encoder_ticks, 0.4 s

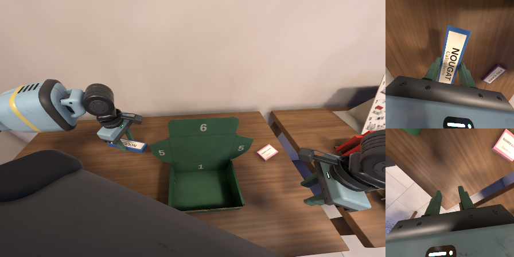R joints 110 60 -89 128 88 -89 -21, 391 -248 145, 0 1 -100, 100 -1 0, 40. L joints 103 81 -87 127 85 -86 -36, 366 377 120, -1 0 -100, -99 -13 1, 43. Torso joints 434. Base. Head 20 48. Camera 173 27 543, 63 23 -74, 34 -94 0
3303,2729,1034,3504,3044,1039,1806,40,3222,2973,1062,3498,3011,1071,1635,43,434,0,0,2048,2275,2593

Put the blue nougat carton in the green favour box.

3303,2737,1035,3512,3044,1041,1806,40,3224,2975,1063,3507,3011,1068,1642,40,434,-14,-13,2075,2275,2593
